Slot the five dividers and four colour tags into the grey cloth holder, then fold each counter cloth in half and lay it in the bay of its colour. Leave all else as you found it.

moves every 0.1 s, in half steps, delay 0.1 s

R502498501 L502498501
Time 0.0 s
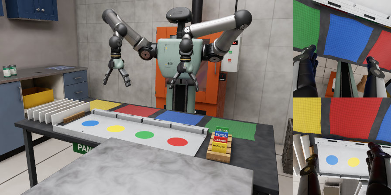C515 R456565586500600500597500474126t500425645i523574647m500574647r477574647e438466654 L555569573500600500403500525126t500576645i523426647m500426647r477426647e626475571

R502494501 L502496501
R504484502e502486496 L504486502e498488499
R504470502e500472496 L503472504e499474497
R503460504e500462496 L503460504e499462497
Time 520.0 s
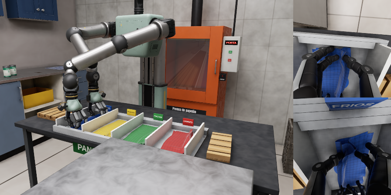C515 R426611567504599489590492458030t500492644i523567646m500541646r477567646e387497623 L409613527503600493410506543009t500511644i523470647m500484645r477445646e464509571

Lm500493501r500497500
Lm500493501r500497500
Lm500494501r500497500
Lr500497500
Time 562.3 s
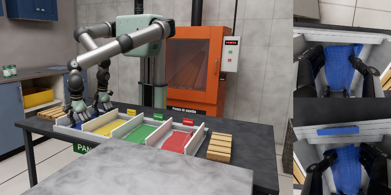C515 R432610572488599504589512457058t500479645i523554646m500555647r477554647e401496615 L415611526496599511410492542062t500525645i523443647m500446647r477445647e471508562

Li500508500
hold
R499496502 L504490506i500503500e498502504
R499490502 L504478506i500498500
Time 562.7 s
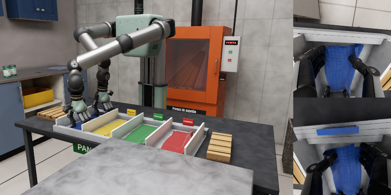C515 R432610572488599504589512457058t500479645i523554646m500555647r477554647e401496615 L415611526496599511410492542062t500526645i523450647m500446647r477445647e471508562

R502490501498500499500 L504468506498500504500i500495500
R501492503496500498500 L503464508497500505500i500495499
R501494503495500497500 L501462507497500507500
R501496503493500497500 L499464506495500506500
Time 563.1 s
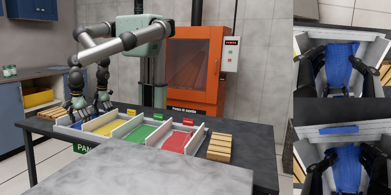C515 R432608572489599503590511457060t500479645i523554646m500557647r477554647e400495615 L414606527494599511410490543062t500526645i523448647m500446647r477445647e477504555

R498498504494500495500 L497466505494500508500i500499500
R496498503495500496500 L497468507495500506500
R498498504 L499480506498500504500
hold
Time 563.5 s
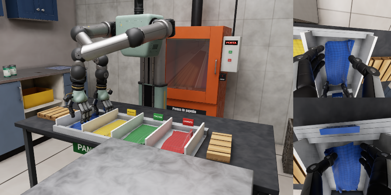C515 R432608572492600498590506457060t500479645i523554646m500557647r477554647e396495617 L414599527489599506411487543062t500526645i523446647m500446647r477445647e486499548

R501498503
L501498503
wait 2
Ri500490501
hold
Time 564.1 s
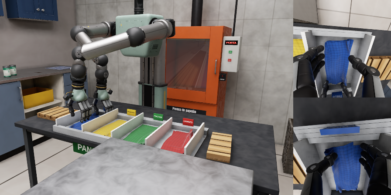C515 R432608572492600498590506457060t500479645i523554646m500557647r477554647e396495617 L413598527488599507411486543062t500526645i523446647m500446647r477445647e486499548

Ri500490500
Ri500490500
Ri500490500
Ri500492500
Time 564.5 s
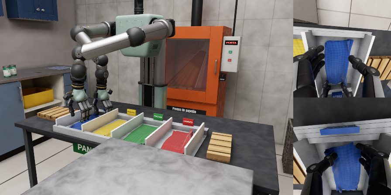C515 R432608572492600498590506457060t500479645i523542647m500557647r477554647e396495617 L413598527488599507411486543062t500526645i523446647m500446647r477445647e486499548

Ri500492500
Ri500492500
hold
Ri500496500
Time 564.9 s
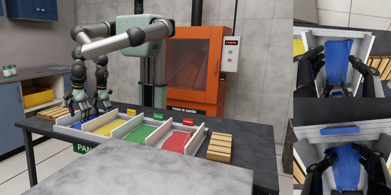C515 R432608572492600498590506457061t500479645i523531647m500557647r477554647e396495617 L413598527488599507411486543062t500526645i523446647m500446647r477445647e486499548

hold
hold
R496504503
R496508505
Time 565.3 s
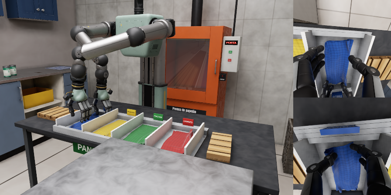C515 R432608572492600498590506457061t500479645i523528647m500557647r477554647e396495617 L413598527488599507411486543062t500526645i523446647m500446647r477445647e486499548

R496508505
R498506504
R501506503
R501506503
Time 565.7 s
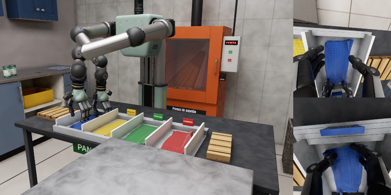C515 R431610573492600498590506457061t500479645i523528647m500557647r477554647e395496617 L413598527488599507411487543062t500526645i523446647m500446647r477445647e486499548

hold
hold
Ri500507500
Ri500510501
hold
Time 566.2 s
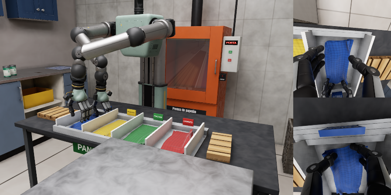C515 R431610573492600498590506457061t500479645i523528647m500557647r477554647e395497618 L414598527488599507411486543062t500526645i523446647m500446647r477445647e486499548

Ri500510501
Ri500510501
Ri500510501
Ri500510500
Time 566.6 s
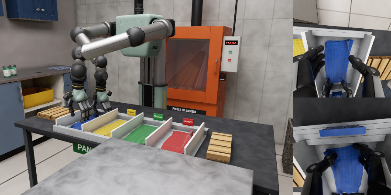C515 R431610573493600498590506457061t500479645i523536647m500557647r477554647e395497618 L413598528488599507411487543062t500526645i523446647m500446647r477445647e486499548

Ri500510500
Ri500510500
Ri500509500
hold
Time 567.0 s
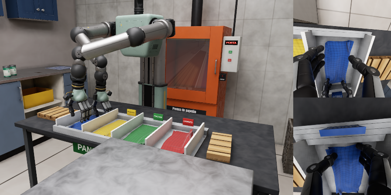C515 R431610573493600498590506457061t500479645i523544647m500558646r477554647e395497618 L413598528488599507411487543062t500526645i523446647m500446647r477445647e486499548

hold
hold
hold
R501502503
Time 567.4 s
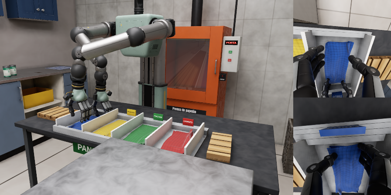C515 R431610573493600498590506457061t500479645i523548647m500558646r477554647e395497618 L413598528488599507411487543062t500526645i523446647m500446647r477445647e486499548

R501500503
R501488503
R502474501
R499464497500500500500
R496458494503500499500
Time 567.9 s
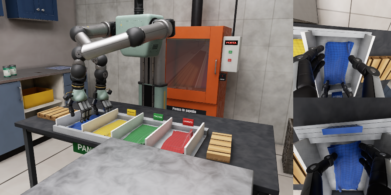C515 R431607572493600498590506457061t500479645i523551647m500558646r477554647e395495618 L413598527488599507411486543062t500526645i523446647m500446647r477445647e486499548

R496456494505500498500
R495456493
R495458493504500497500
R496460494504500497500
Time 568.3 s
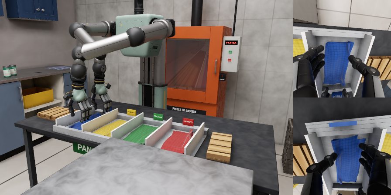C515 R430598571494600501590506457061t500479645i523551647m500558646r477554647e394490618 L413598527488599507411486543062t500526645i523446647m500446647r477445647e486499548

R497474496503500499500e504484495
Re507488495
hold
R501498503
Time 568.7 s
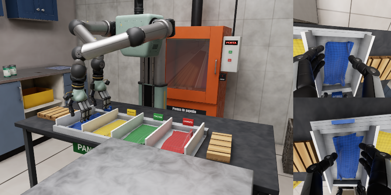C515 R430593570495600502590506457061t500479645i523551647m500558646r477554647e394486618 L413598528488599507411486543062t500526645i523446647m500446647r477445647e486499548

Rt500506500i500494500m500503500r500506500
Rt500514496i500490500
Rt500515495i500490500r500505500
Rt500514494i500492500
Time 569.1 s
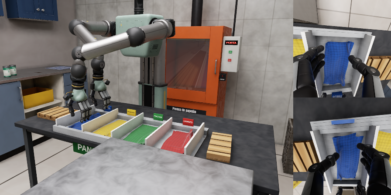C515 R430593570495600502590506457055t500487643i523544647m500560647r477559647e394485618 L413598527488599507411486543062t500526645i523446647m500446647r477445647e486499548

Rt500513495
Rt500511495
Rt500510496
Rt500507497
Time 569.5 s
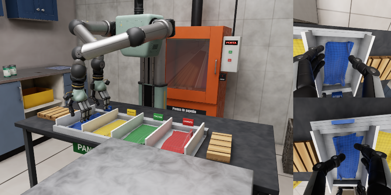C515 R430593570495600502590506457042t500501637i523538647m500560647r477560647e394485618 L413598527488599507411486543062t500526645i523446647m500446647r477445647e486499548

hold
hold
hold
R503516508
R507532512498500499500
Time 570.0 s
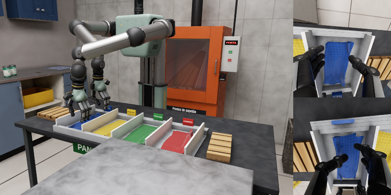C515 R430593570495600502590506457036t500506635i523538647m500560647r477560647e394485618 L413598527488599507411486543062t500526645i523446647m500446647r477445647e486499548

R508540515496500498500
R507536512
R507534512498500499500
R504528506
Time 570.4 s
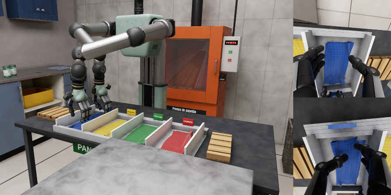C515 R431601572495600501590505457036t500506635i523538647m500560647r477560647e394491618 L413598527488599507411486543062t500526645i523446647m500446647r477445647e486499548

R503526504
R503524504
R503514504
hold
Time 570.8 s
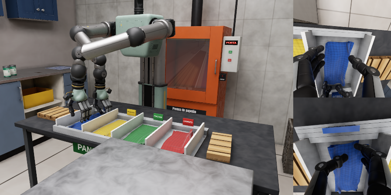C515 R432608573496600501590504457036t500506635i523538647m500560647r477560647e395496618 L413598527488599507411486543062t500526645i523446647m500446647r477445647e486499548

hold
hold
R503504504
R502510505
R502510505
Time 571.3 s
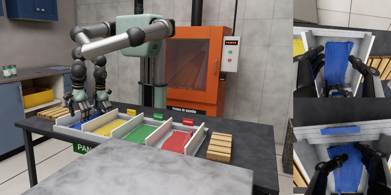C515 R432609573496600501590504457036t500506635i523538647m500560647r477560647e395496618 L413598527488599507411486543062t500526645i523446647m500446647r477445647e486499548

R501508503
R501508503
R501506503
hold
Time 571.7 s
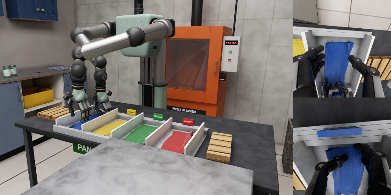C515 R433611573496600501590504457036t500506635i523538647m500560647r477560647e395497618 L413598527488599507411486543062t500526645i523446647m500446647r477445647e486499548

hold
R500504504i500510500m500495500r500496500
hold
Ri500510500m500495500r500496500
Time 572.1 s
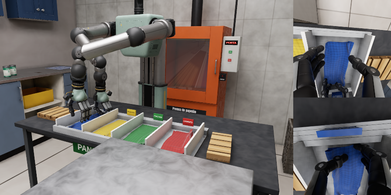C515 R433611573496600500590503457035t500506635i523538646m500560646r477560647e395498618 L413598528488599507411487543062t500526645i523446647m500446647r477445647e486499548

R500504504i500508500r500496500
hold
Ri500505500
Ri500504501
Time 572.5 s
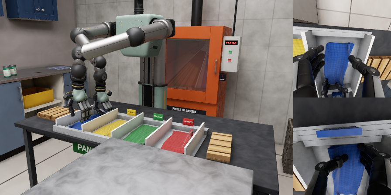C515 R433611573497600500590503457032t500506635i523547646m500556646r477556647e395498618 L413598528488599507411487543062t500526645i523446647m500446647r477445647e486499548

Ri500504501
hold
hold
R500490504
R498474504
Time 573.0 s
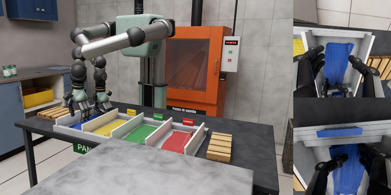C515 R433611573497600500590503457032t500506635i523548646m500556646r477555647e395498618 L413598528488599507411487543062t500526645i523446647m500446647r477445647e486499548

R496462498
R494454495501500503500
R491454496m500499500e499468497
R489454495502500501500e499466497
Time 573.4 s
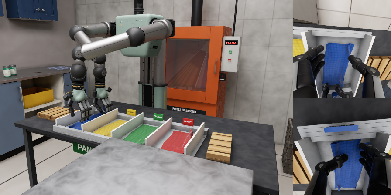C515 R432604572495600501590504457031t500506635i523550647m500555646r477555647e394493618 L413598527488599507411487543062t500526645i523446647m500446647r477445647e486499548

R488456497
R491458496502500501500
R495474497
R499490502502500501500
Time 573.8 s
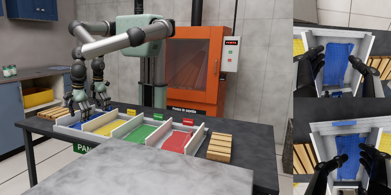C515 R429594571495600502590505457030t500506635i523550647m500554646r477555647e393486618 L413598527488599507411486543062t500526645i523446647m500446647r477445647e486499548

R501498503
hold
Rt500490506i500492500m500492500r500493500
Rt500486507i500490500m500490501r500490501
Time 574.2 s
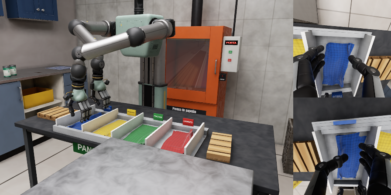C515 R429593570494600503590506457030t500506635i523550647m500554646r477555647e393486618 L413598527488599507411486543062t500526645i523446647m500446647r477445647e486499548

Rt500485508i500490500m500490500r500490501
Rt500486506i500490500m500490500r500490500
Rt500487504i500491500m500490499r500490500
Rt500488503m500492500r500490499
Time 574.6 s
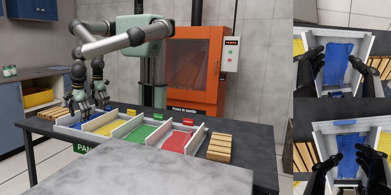C515 R429593571494600503590506457033t500492643i523539647m500543647r477543648e393486618 L413598527488599507411486543062t500526645i523446647m500446647r477445647e486499548

Rt500489502m500493500r500493499
Rt500489501
Rt500489500r500498500
Rt500489500
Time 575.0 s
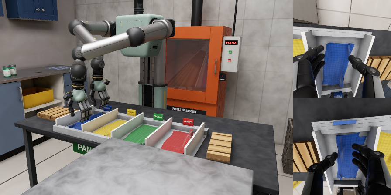C515 R429593571494600503590506457037t500479646i523533647m500534646r477534646e393486618 L413598527488599507411486543062t500526645i523446647m500446647r477445647e486499548

Rt500489500
Rt500489500
Rt500489499
R501500503t500489499
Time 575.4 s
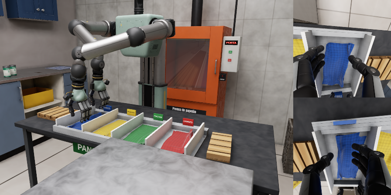C515 R429593571494600503590506457049t500466646i523533647m500533646r477533647e393486618 L413598527488599507411486543062t500526645i523446647m500446647r477445647e486499548

R503506504499500497500t500491499
R505514503
R505518503499500497500
R508518502
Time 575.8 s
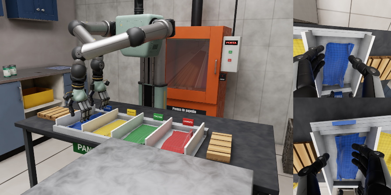C515 R430595571496600502590505457059t500456645i523533647m500533646r477533647e393487618 L413598527488599507411486543062t500526645i523446647m500446647r477445647e486499548

R506516501496500498500
R505518503497500496500
R503520504
R501520503
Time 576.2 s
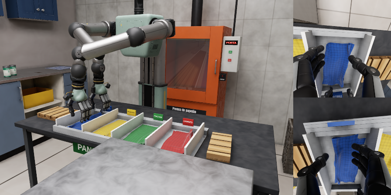C515 R431599570498600501590503457060t500455645i523533647m500533646r477533647e393490618 L414598527488599507411486543062t500526645i523446647m500446647r477445647e486499548

R501520503
R501522503
R501522503498500499500
R500518504
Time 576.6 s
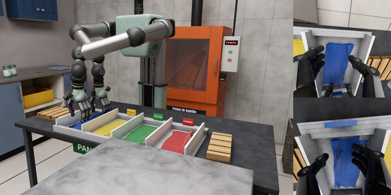C515 R431605570498600501590502457060t500455645i523533647m500533646r477533647e394495618 L413598527488599507411486543062t500526645i523446647m500446647r477445647e486499548

R500510504
hold
hold
R501504503
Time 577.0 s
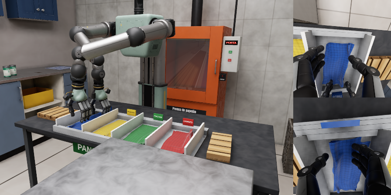C515 R431607571498600501590502457060t500455645i523533647m500533646r477533647e394496618 L413598527488599507411487543062t500526645i523446647m500446647r477445647e486499548

R501508503
R501510503
R499510502
R501510503
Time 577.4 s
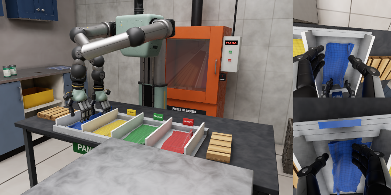C515 R431609571498600501590502457060t500455645i523533647m500533646r477533647e394497618 L413598527488599507411486543062t500526645i523446647m500446647r477445647e486499548

R501508503
R501504503
hold
hold
Rt500513500
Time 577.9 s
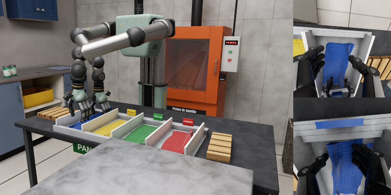C515 R432611571499600501590501457060t500455645i523533647m500533646r477533647e395498618 L413598527488599507411486543062t500526645i523446647m500446647r477445647e486499548

hold
Rt500512500
Rt500511500
Rt500510500
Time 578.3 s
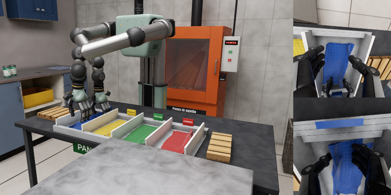C515 R432611571499600501590501457048t500466645i523533647m500533646r477533647e394498618 L413598527488599507411486543062t500526645i523446647m500446647r477445647e486499548

Rt500510500
Rt500508500
hold
hold
